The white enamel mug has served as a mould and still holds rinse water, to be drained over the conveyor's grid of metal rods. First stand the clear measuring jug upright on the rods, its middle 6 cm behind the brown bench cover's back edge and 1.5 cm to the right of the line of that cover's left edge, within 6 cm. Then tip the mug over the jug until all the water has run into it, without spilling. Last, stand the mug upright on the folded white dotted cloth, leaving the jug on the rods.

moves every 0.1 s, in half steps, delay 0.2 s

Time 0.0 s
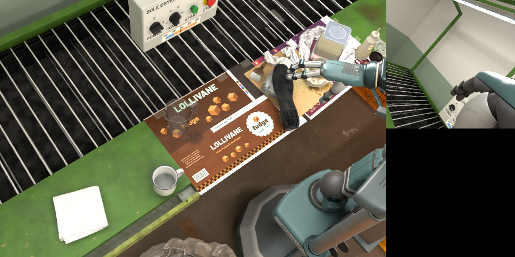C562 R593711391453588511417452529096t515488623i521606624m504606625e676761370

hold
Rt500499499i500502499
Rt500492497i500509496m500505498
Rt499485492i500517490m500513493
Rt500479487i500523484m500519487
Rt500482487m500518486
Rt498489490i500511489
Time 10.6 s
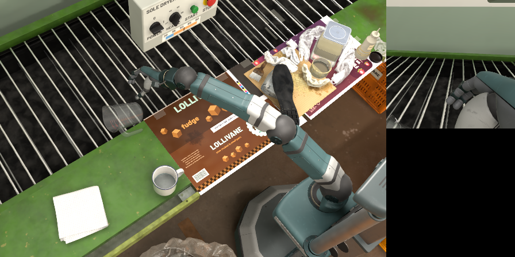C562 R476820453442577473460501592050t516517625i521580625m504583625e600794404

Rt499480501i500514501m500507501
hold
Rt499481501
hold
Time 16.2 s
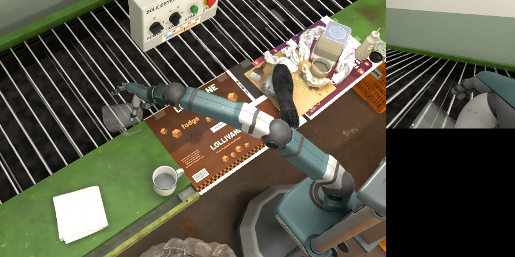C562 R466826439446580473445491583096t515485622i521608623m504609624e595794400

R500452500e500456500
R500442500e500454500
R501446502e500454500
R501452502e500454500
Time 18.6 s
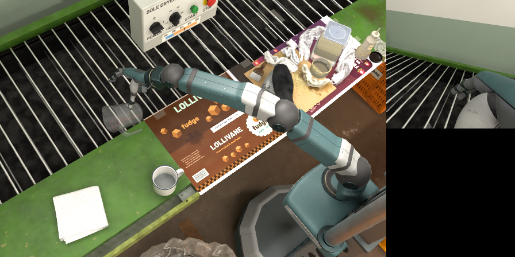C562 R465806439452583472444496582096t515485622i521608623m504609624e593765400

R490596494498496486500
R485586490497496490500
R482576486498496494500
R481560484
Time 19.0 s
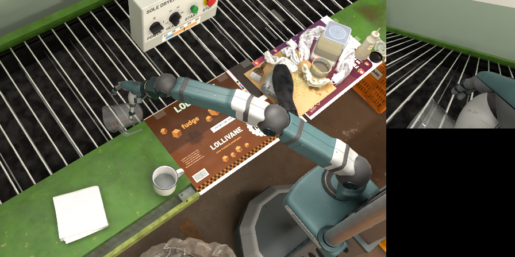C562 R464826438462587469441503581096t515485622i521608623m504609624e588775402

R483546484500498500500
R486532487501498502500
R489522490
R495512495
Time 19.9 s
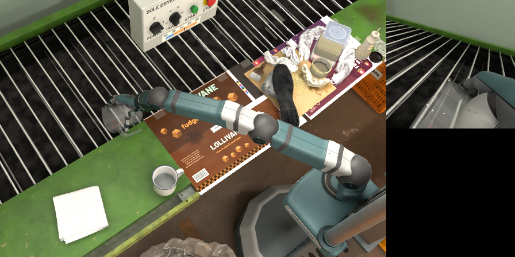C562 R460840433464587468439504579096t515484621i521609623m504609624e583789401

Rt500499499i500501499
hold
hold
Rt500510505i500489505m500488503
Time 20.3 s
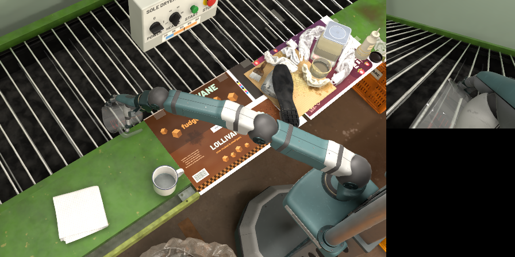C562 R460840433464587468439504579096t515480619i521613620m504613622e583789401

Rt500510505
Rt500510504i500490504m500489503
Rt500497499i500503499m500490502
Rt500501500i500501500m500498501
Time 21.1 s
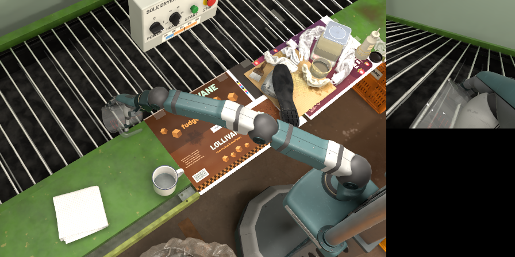C562 R460840434463587468439504579096t515485622i521609623m504598626e583789401

Ri499484504m500493500
R501494502499502502500
R502482506498504507500m500492500
R503466510495510514500
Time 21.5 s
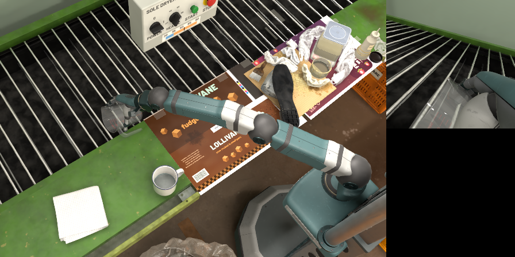C562 R460840434463587468439504579096t515489623i521607623m504598626e583789401

R504456515494516522500
R508456521491518527500
R511464524489520530500
R512472524487520530500
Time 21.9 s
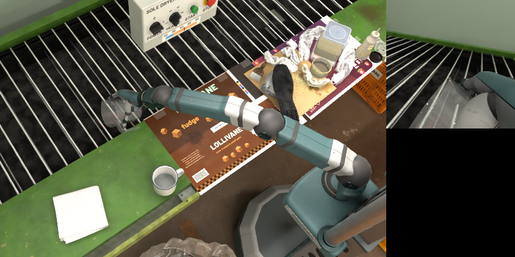C562 R460833436450581468446500584096t515489623i521607623m504598626e585780401

R515478525487518530500
R517482525487518530500
R519484524487516530500
R519486524487516530500
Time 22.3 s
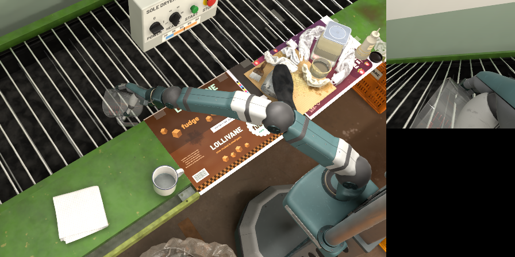C562 R461827441430565470459497591096t515489623i521607623m504598626e590770401

R521490523486514533500
R523492523486514533500
R523496523486512533500
R522500521486512533500
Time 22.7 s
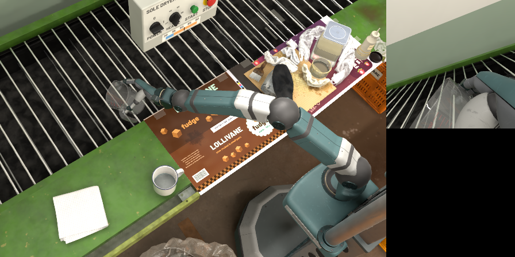C562 R465824446414544473469498595096t515489623i521607623m504598626e593765403

R524506521484510533500
R526510520484508533500
R526512522486508535500
R524514519488506532500t501518504i500484505
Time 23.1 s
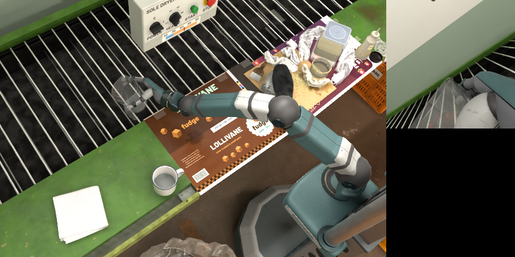C562 R469823450405519477477502597096t515489623i521607623m504598626e594766405

R518516514488504526500
R513512509492502519500
hold
Rt502520504i499483504m500494500
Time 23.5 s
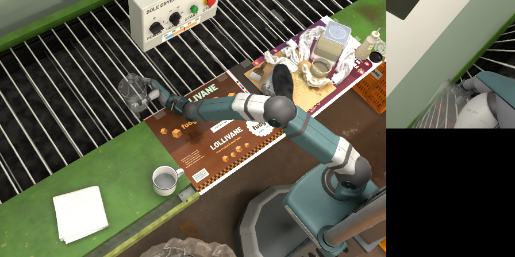C562 R474825454402497480480506598096t514487623i522609623m504597626e592771407

hold
hold
R502508501497500503500
R505518503495500505500
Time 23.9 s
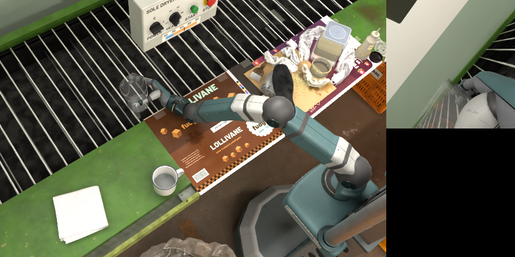C562 R474825454402495480480506598096t514488623i521606623m504597626e592772408

R505524505495500505500
R503520503497500505500
R502516501t503519504i499485504
R500510500
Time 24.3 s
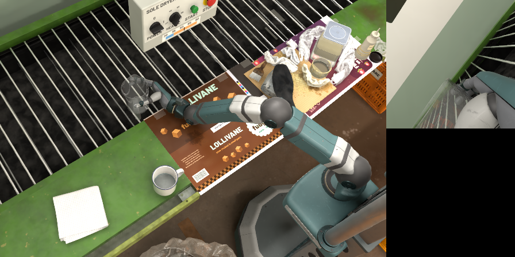C562 R475829455402491480480508598096t514489623i521606623m504597626e591775408

R500506500
hold
hold
R502502499t500514503i499488503m500495500
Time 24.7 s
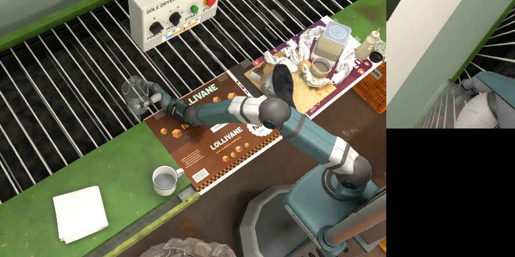C562 R475831455402490480480508598096t517488623i521607623m504597626e590777409

R504500499500500500500t500505501i500496501m500498500
R506500498t500499500i500501499m500501500
R508500498t500497499i500504498m500504500
R507500496t500496499i500505497m500506500
R508500498t499491495i500512492m500516495
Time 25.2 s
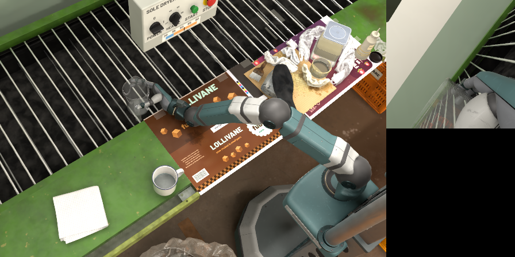C562 R476831455402490480480508598096t516486622i522608623m504598626e590776409

R513496501i500508495
R522494505500502500500t499495496i500502499m500509496
R535492507500504500500t501501500i500495504m500502499
R549490506
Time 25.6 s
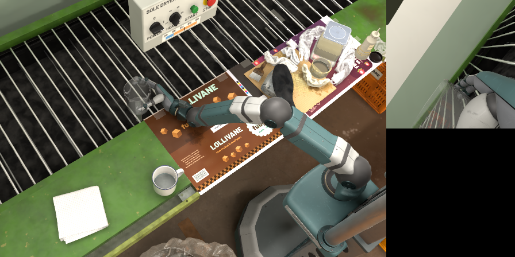C562 R478831454402490481480508598096t516477618i522618616m504613622e591775409

R561484490501502498500
R567478470502500493500t499502500
R566472443505496486500
R561470420508492481500
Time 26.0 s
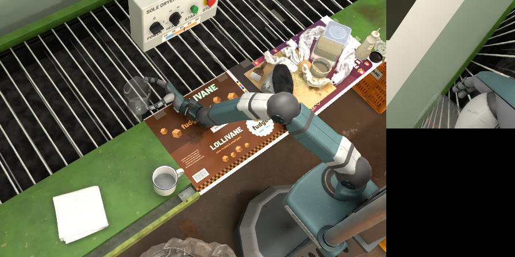C562 R489828454402492483482508598096t517479619i521612621m504613622e595768409

R558470406508490481500
R557470402508488481500
R554474401509486481500
R551476395509484479500
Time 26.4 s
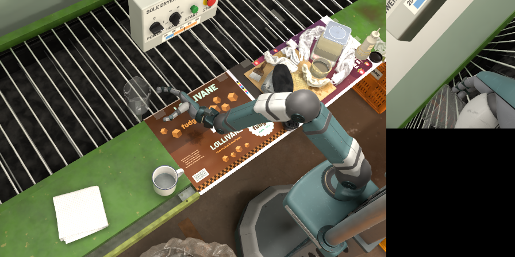C562 R502823438402504478479505598096t516481619i521612621m504613622e604751402

R546480393509482479500
R542484392511480480500
R537490389511478480500
R532494386511476479500
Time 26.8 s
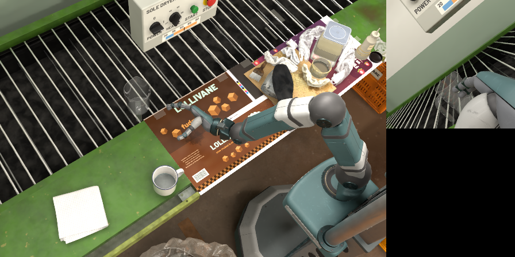C562 R513819418407520469469503595096t516481619i521612621m504613622e616738391

R526500388511476480500
R519506393512476482500
R506520407509478485500
R495530425508482490500
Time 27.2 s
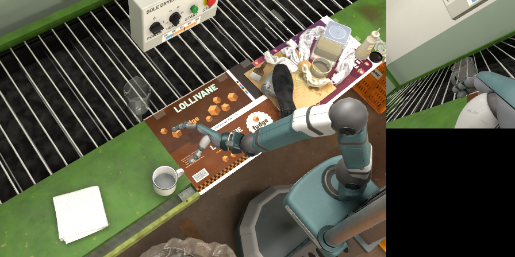C562 R520819395416535458455500589096t516481619i521612621m504613622e626731383

R484538448505488495500
R481534468501492498500
R487522483
hold
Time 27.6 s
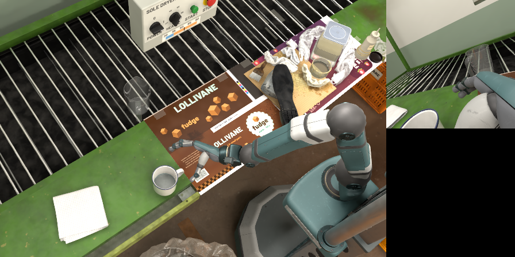C562 R519825382424542451445500584096t516481619i521612621m504613622e624732379

hold
hold
R490506492500498500500
R477514485500496500500
R468520480500496500500
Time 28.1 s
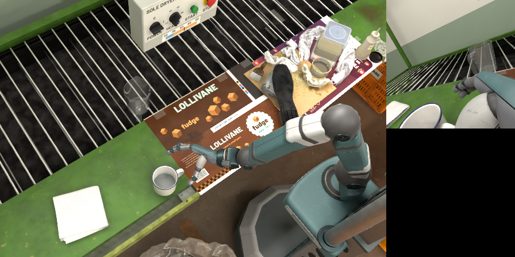C562 R518827381425542450444500583096t516481619i521612621m504613622e621733379

R462520475500494500500
R464520472500494500500
R469518475500496500500
R477514483500496500500
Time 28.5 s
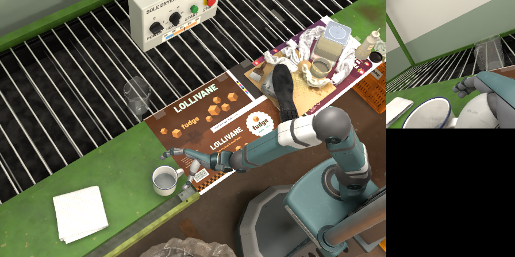C562 R512831377426542447442500581096t516481619i521612621m504613622e615737378

R484510488
R492506492
hold
hold
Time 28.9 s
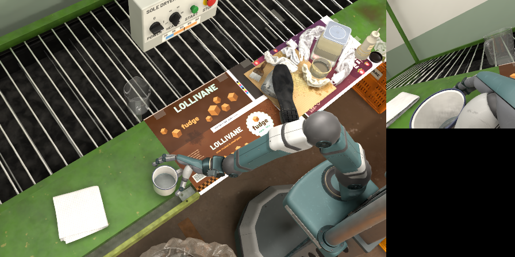C562 R507834372428542445439500580096t516481619i521612621m504613622e610740377

R501498502
Rt500504502i500494503m500494503
Rt500511506i500488505m500488504
R500500500i500488504m500488503
Rt500510503i500490502m500489501
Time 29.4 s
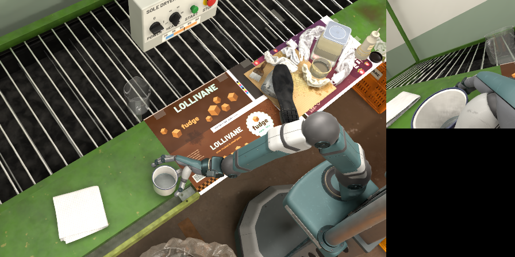C562 R506834372428542445439500580096t516481619i521611621m504612622e610740377

Rt500509501i500488500m500487500
Rt500507500i500488500m500487500
Rt499507500i500488500m500488500
Rt499512500i500499500m500499500
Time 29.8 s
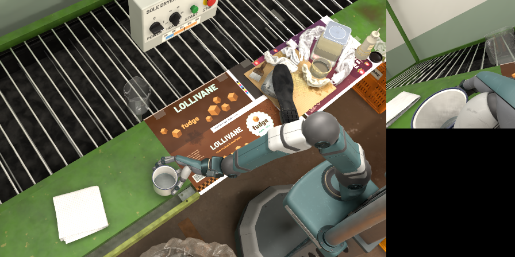C562 R506834372428542445439500580087t516494624i521596625m504597625e610740377

Rt500510501i500496500m500499500
Rt501518502i499491501m500497500
Rt501522501i499483500m500491499
hold
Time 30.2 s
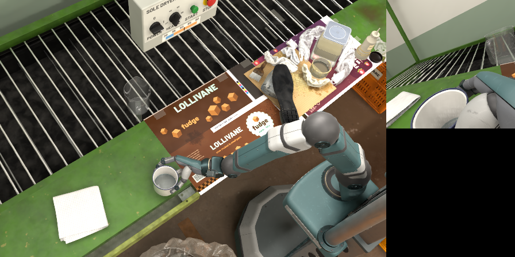C562 R506834372428542445439500580076t515500624i521591625m504591625e610740377

R500498500t501523500i499482499m500490499
R501482502
R499460504
R500434508
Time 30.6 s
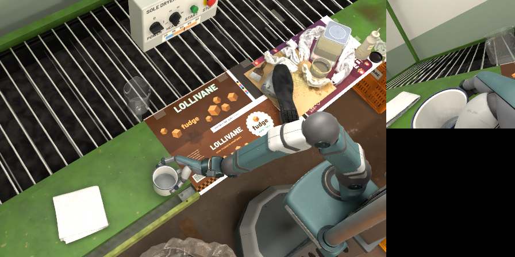C562 R506834372428542445439500580074t515500625i521589625m504590625e610740377

R500418515500502500500
R497408530500506500500
R493410552502508499500
R487430578504512499500
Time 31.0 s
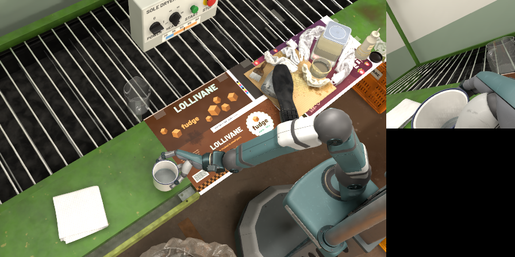C562 R506822374427543446440500580074t515500625i521589625m504590625e618735377

R485454599504516501500
R484470610506518500500
R484476612506518498500
R485478614506518498500
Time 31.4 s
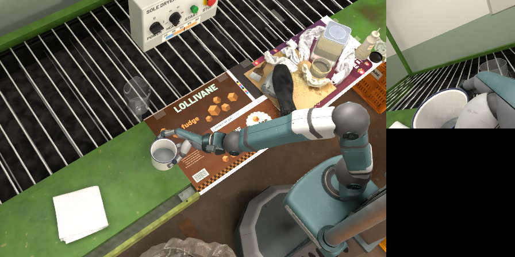C562 R503808389423544453447498585074t515500625i521589625m504590625e626731380

R483480614506516498500
R483480614508516498500
R483480614509514496500
R483482616509514496500
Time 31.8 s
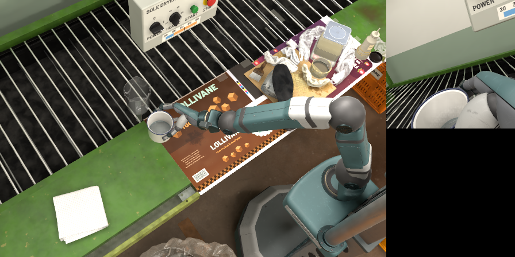C562 R500803412419546464458495590074t515500625i521589625m504590625e625732385

R481484617511512495500
R479488615514510492500
R478494613516508492500
R478502613518506489500
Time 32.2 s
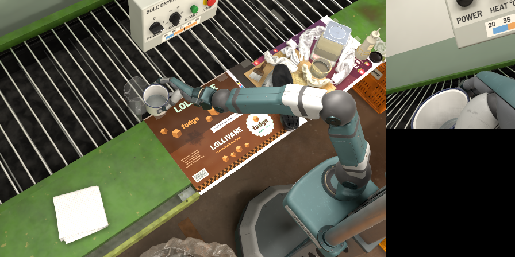C562 R495800435418551475466490594074t515500625i521589625m504590625e621735392

R480510611518506489500
R482520598516504490500
R486530578511504493500
R492532556505504497500
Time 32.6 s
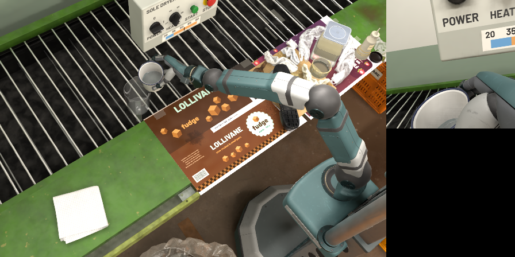C562 R490800458421560486469482593074t515500625i521589625m504590625e614743401

R496530538
R499518521502502501500
hold
R502498501
